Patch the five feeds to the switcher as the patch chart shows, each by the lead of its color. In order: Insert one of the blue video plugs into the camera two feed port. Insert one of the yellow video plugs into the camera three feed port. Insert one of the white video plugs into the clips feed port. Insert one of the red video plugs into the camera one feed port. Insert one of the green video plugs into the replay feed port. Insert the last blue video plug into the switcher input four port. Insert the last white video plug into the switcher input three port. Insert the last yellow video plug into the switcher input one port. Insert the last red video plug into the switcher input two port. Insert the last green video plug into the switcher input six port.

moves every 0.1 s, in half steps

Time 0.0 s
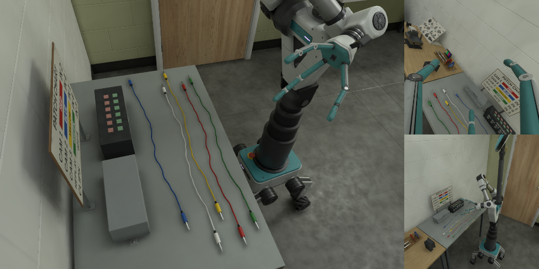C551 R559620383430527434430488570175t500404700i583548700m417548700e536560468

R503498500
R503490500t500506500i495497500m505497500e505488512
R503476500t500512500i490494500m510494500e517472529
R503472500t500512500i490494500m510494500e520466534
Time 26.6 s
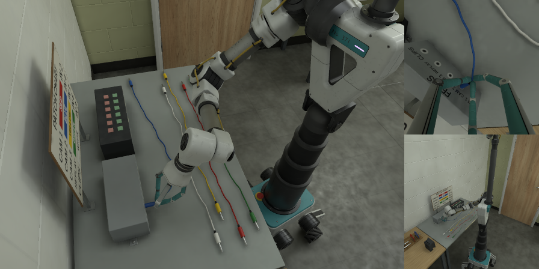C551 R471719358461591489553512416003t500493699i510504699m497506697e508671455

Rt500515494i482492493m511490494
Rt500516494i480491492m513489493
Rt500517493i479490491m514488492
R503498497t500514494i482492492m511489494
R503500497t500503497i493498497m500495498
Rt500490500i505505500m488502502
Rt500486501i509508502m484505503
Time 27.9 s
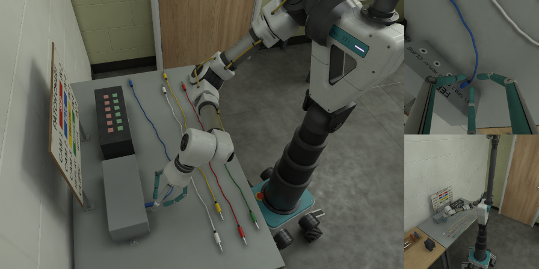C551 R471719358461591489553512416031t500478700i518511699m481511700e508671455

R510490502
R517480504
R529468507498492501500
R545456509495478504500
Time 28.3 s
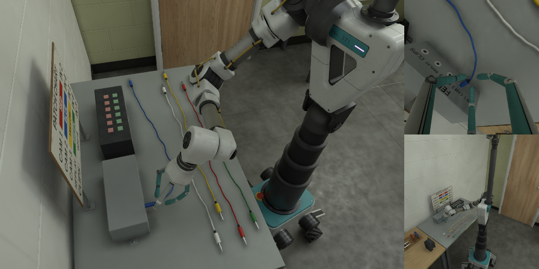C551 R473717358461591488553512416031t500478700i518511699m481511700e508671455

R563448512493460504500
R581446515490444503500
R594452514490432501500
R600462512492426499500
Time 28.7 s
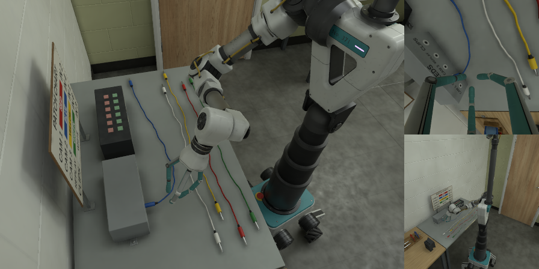C551 R485708360464589473575510434031t500478700i518511699m481511700e507670466

R599474508495424497500
R596486505499424493500
R591496501505426490500
R584506497512426490500
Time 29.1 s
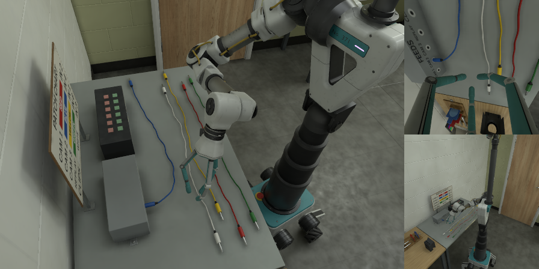C551 R502705360482590459596507473031t500478700i518511699m481511700e504665476

R576518493519428489500
R567530492525430492500
R556536492527436495500
R540536492527448498500
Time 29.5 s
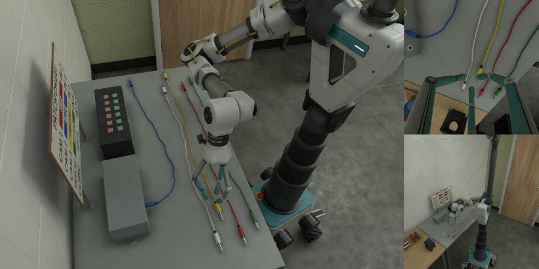C551 R515710360502595468599503514031t500478700i518511699m481511700e500661470

R525532495521462500500
R513526497514478501500
R507518499507488499500
R504510499
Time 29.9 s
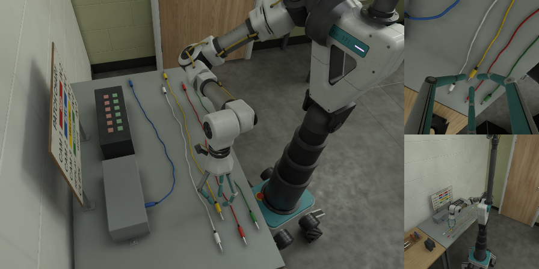C551 R519715360507597479595500532031t500478700i518511699m481511700e498659464

hold
R502502499
hold
hold
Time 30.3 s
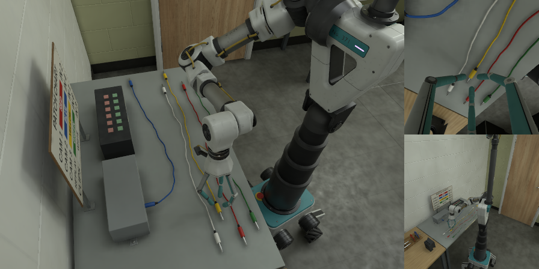C551 R519716359508597479595500532031t500478700i518511699m481511700e498660464

R503498500
hold
R504500499501500502500
R506508498508500503500
R510518494515500505500
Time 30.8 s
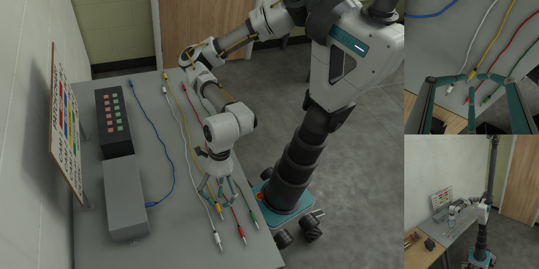C551 R519717360507598481595500532031t500478700i518511699m481511700e498660463

R512526490523500509500
R514532488529500512500
R509530489526500512500
R508530493521500509500
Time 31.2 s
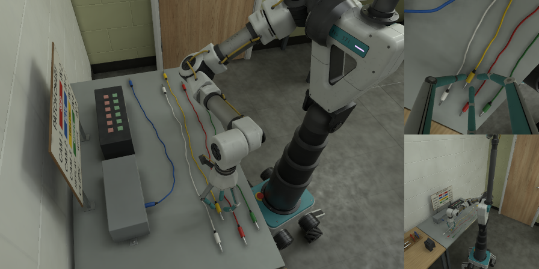C551 R520723359501600496595500532031t500478700i518511699m481511700e499660451

R504528499512500505500
R503524500t500503500i498498500m503498500
R503518500t500506500i496497500m504497500
R502510499t500506500i496497500m504497500
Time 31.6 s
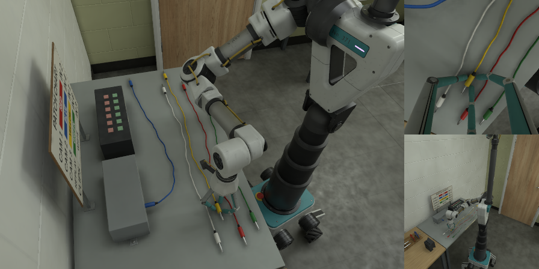C551 R520727359500600500595500532023t500483700i516509699m484509700e501661448

R502504499t500506500i496498500m505497500
Rt500501500i496498500m505497500
Ri500499500
R501502502497500500500i501500500m505497500
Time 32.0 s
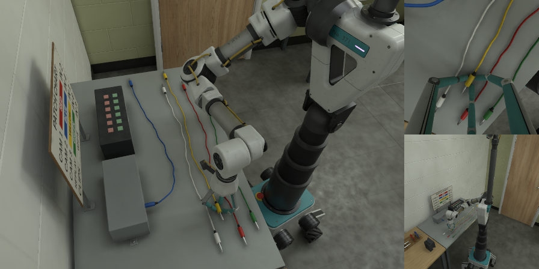C551 R520727359500600500595500533019t500483700i514508700m487508700e501661448

Rm505496500
R501502502497502500500m505496499
R500502503493504498500t500503499i498499499m502498499
R501504504488508495500t500508497i492495497m508495496
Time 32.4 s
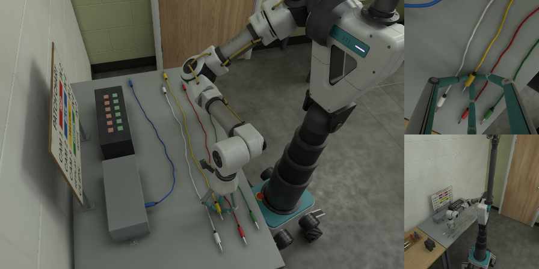C551 R520727359500600497595501531018t500484700i514509699m489508700e501661450

R501504507478510493500t500513496i486491495m514491494
R502504509469514492500t500516495i484490494m517488492
R502504511464514492500t500515495i489491495m513487494
R502504511462516490500i493491496m508488495
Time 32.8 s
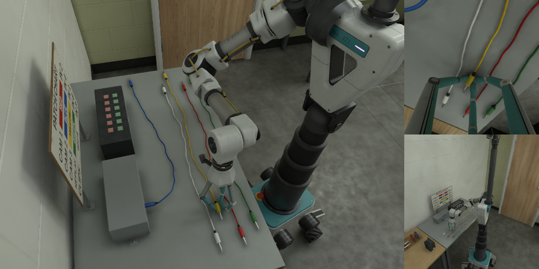C551 R520727359504598479597501524009t500485699i507507697m496507698e502664462

R502506511460516490500i493491497m507487496
R503508510460516490500
R503508510459516493500i494490497m506486496
R505510509461516494500
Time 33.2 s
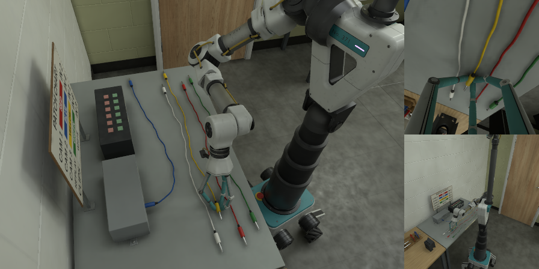C551 R520727359506590456599501515008t500485699i506506697m495506698e506667479

R505510509461516494500i496490497m505485495
R505512509459516495500
R505512509459516495500i497491498
R507512508462516498500i499492499m504486496
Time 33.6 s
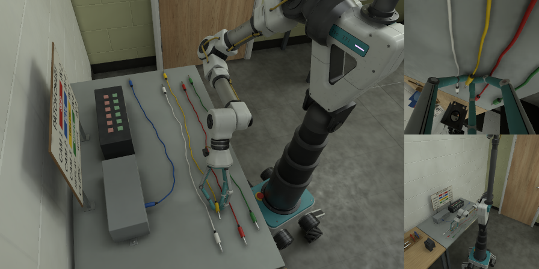C551 R520727359503577436600501505007t500483699i505504696m495505698e515670495

R507502505473512499500
R507490502i492494497m512492494
R506480500494502500500
R504474499
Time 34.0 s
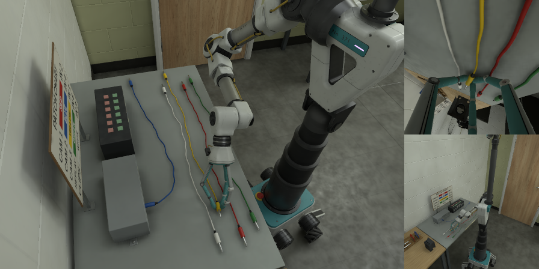C551 R520726360500571430600501501007t500485699i505506697m496506697e520671501

R503478500
hold
hold
hold
R502488499500506500500t500518494i487490494m515488493
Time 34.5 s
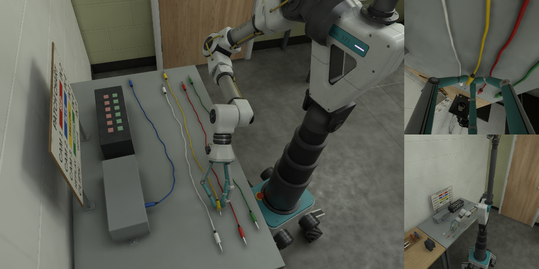C551 R520724360500571429600501501007t500485699i505506697m496506697e520670501

R502478499503514500500t500528489i476483487m526481485e516514497
R496464498506524500500t500530487i473481484m529479482e523524490
R489454502509536498500t500531487i472481484m529479482
R468446506511550498500
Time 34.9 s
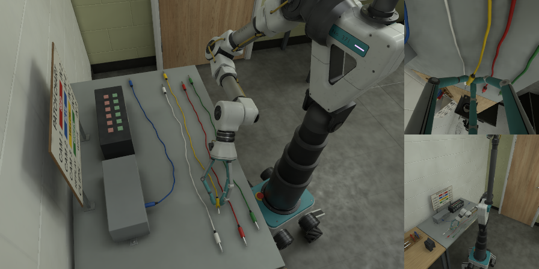C551 R519719360493573432599500490006t500486699i505506696m497507697e523674499

R451444510513562497500m529478482
R431450512515570495500
R420460514515574493500
R410470514515574493500
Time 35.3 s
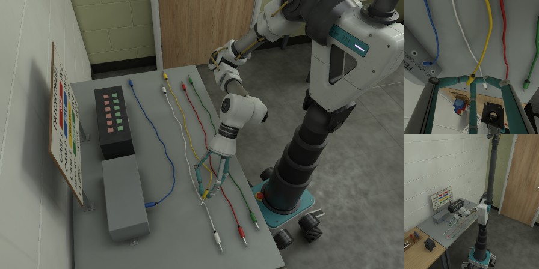C551 R507711363471578445588499453006t500486699i505506696m497507697e526680489

R405480515513574491500
R401492514512574490500
R400502512511574488500
R398514511511574488500
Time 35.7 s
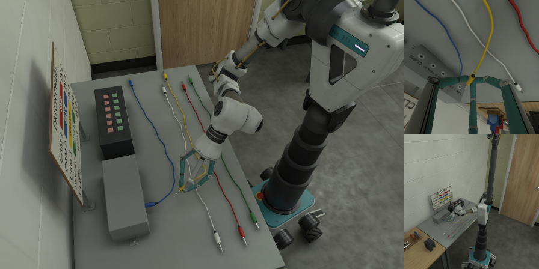C551 R489710367457584466560499420006t500486699i505506696m497507697e526684474

R403526507508572488500
R420534502507562489500
R439536500505550490500
R462530498503530495500
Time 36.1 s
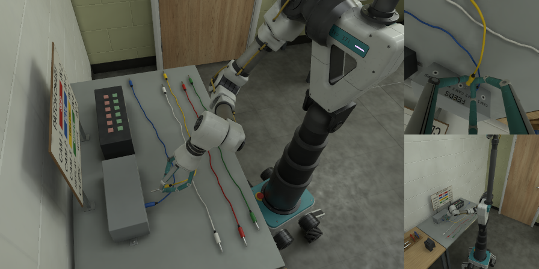C551 R474716369455588487526500404006t500486699i505506696m497507697e526685460

R476524497
R487514498
R496508498
hold
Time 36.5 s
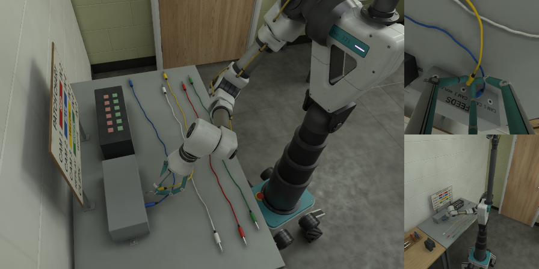C551 R470719369455589491520500402006t500486699i505506696m497507697e526685458

hold
hold
hold
R498498501
R494498502500502500500
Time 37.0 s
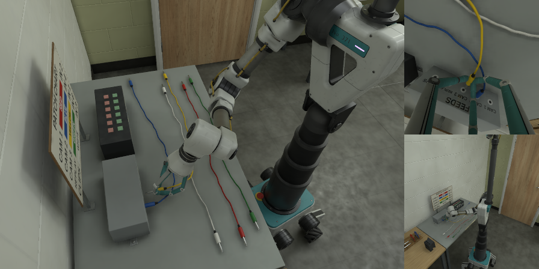C551 R470719369455589491520500402006t500486699i505506696m497507697e526685458

R490498501
R490498498
R490496495
R490496495
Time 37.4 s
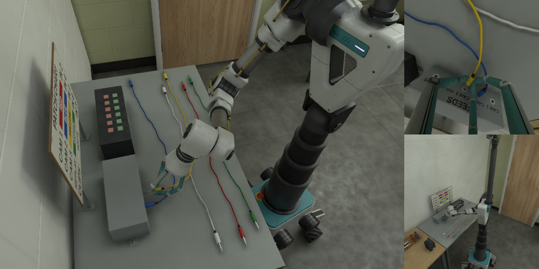C551 R468719369455589491520500402006t500486699i505506696m497507697e525684457

R489496496
R489498496
R489498496
R488498495
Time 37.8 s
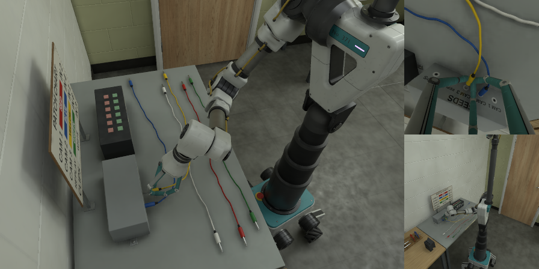C551 R466719368455589491520500402006t500486699i505506696m498507697e524684457

R488496495
R488496495
R486496493
R484496493t500529488i470481483
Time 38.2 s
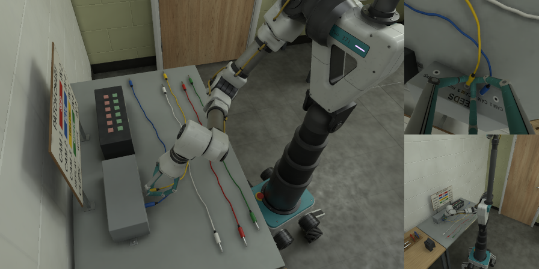C551 R464719367455589491519500402006t500486699i505506697m498506697e523683456

hold
Ri471481484
Rt500530488
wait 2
R499498498t500515495i485490493m515489493
R502496499t500499500i500500501m500500501
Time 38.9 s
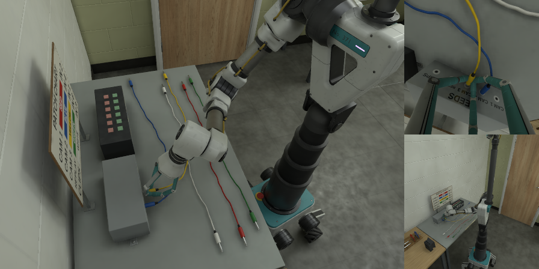C551 R463719367455589491519500402007t500485699i506506697m498506697e523683455

Ri501500500m499500500
R506498500500498500500t500499500i501500500m499500500
R514498504504488499500t500499499i501500499m499500499
R522498507510474497500t500498500i501501500m498501500
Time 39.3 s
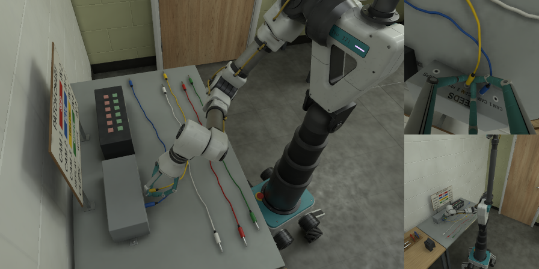C551 R464719367456589491523501403012t500482699i508507697m496508698e523683456

R526498509514464498500i502501500
R528498511516460497500t500501501i506501502m496497502
R532498510516458497500t500504500m498496502
R532498510514460498500t500504500m500496501
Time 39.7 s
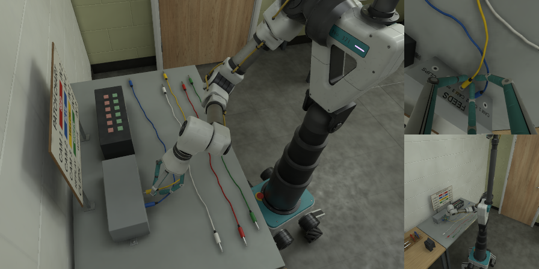C551 R469719369460591489545509411016t500484699i514508699m491506700e520681460

R524498506510472499500t500501500m500498500
Rt500508497i489493496m511493495
Rt500517493i477486490m522487489
Rt500500501i501501501m500500501
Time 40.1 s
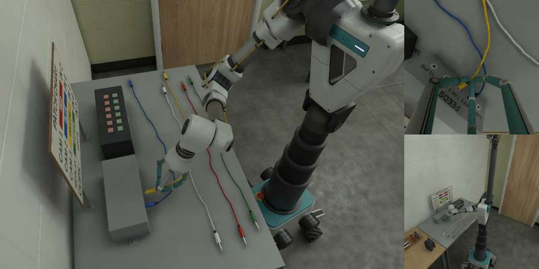C551 R471720370461591488553512416001t500489698i506503696m498502697e519680463

Rt500496502i505503503
Rt500503500i497498500m504497499
R499498498t500507497i491495497m508494496
R496498498t500509497i490494496m510494495
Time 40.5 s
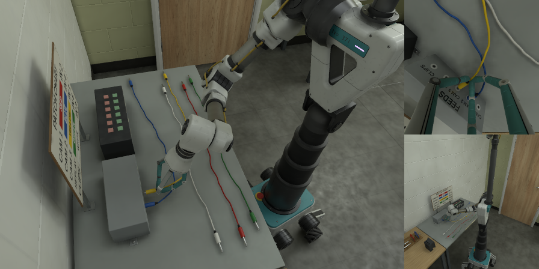C551 R471720370461591488553512416002t500488698i506504697m498502698e519680463

R492496497t500509497i491495496m510493495
R485496495t500509497i490494496m511492495
R477496491t500510497i489493496m513492495
R471494491t500511497i487492495m513490494
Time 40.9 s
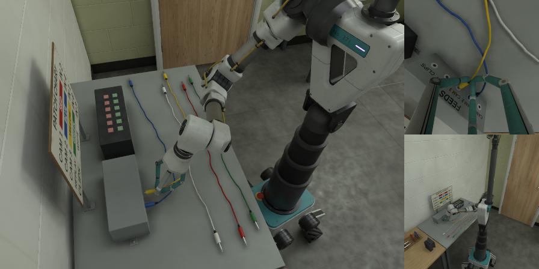C551 R469719369462592488553512416003t500490698i509504699m501504698e518680462

R467494489t500511496i484492493m513489493
R464492489t500507498i488494495m507491496
R459492485t500503499i492497497m503493498
R459494485
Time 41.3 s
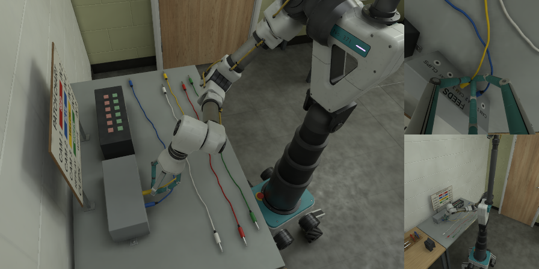C551 R466719369462592489553512416004t500490697i510505699m501505698e517678460

R470494489t500503500
R472494489
R481496493i491495497
R490498495
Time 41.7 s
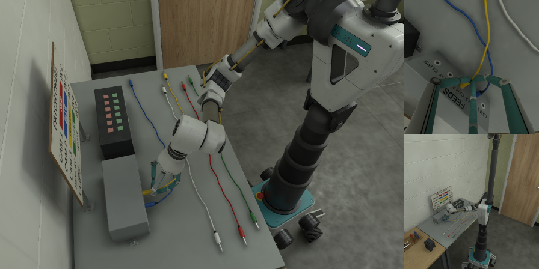C551 R466719369463592489553512416004t500491697i510505699m501505698e516678460

R502498499
R508500501
R510500502
hold
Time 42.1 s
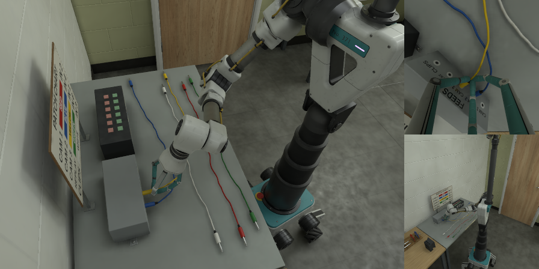C551 R467719369461591488553511416003t500489698i509504699m499503698e517679461

hold
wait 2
Rt500501500i497499499m500497499
R506500500t500494500i505503500m490503500
Rt500490501i510506501m484507501
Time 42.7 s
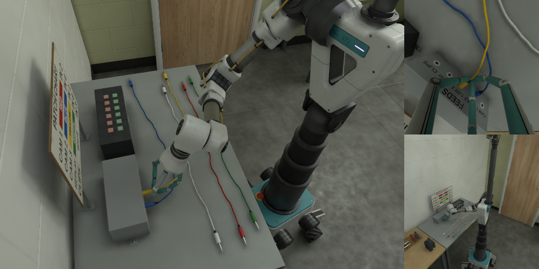C551 R467719369461591488553512416005t500487699i508505699m496504698e517679462

Rt500490501i511506501m484508501
Rt500495501m491505501
Ri502501500
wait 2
R504496499
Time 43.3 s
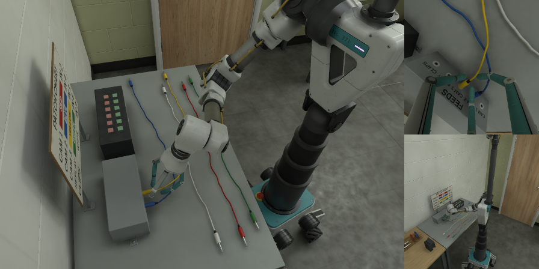C551 R468719369461591488553512416030t500478700i519511699m481511699e518679462

R507494499
R514484501
R523474502500496500500
R537460500497484503500
